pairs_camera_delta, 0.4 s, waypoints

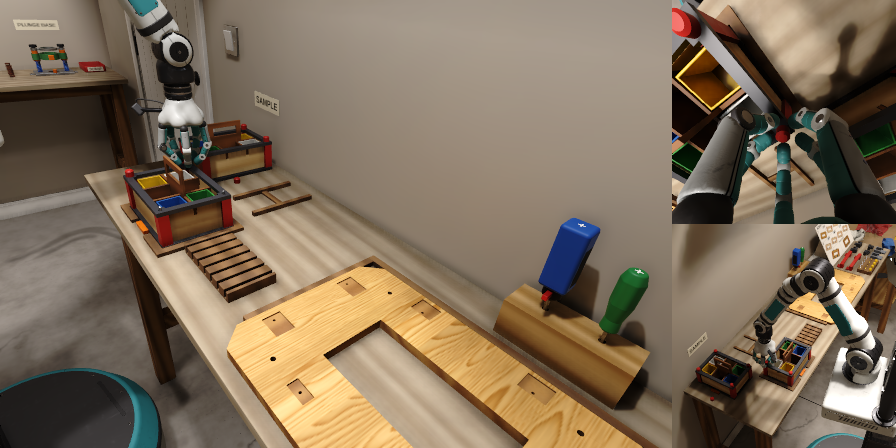R -372 -163 981, -7 86 51, 76 -28 58, 29, tips 0 -22 147, 21 -7 146, 13 18 146, -13 18 146, -22 -7 146. Base. Camera 484, 7 -86 -51

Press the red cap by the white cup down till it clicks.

position x=+1 y=-9 z=-5 grip=+1 thumb thumb_x=+0 thumb_y=-1 thumb_z=+0 index index_x=+1 index_y=+0 index_z=+0 middle middle_x=+0 middle_y=+0 middle_z=+0 ring ring_x=+0 ring_y=-1 ring_z=+0 little little_x=+0 little_y=+0 little_z=-1
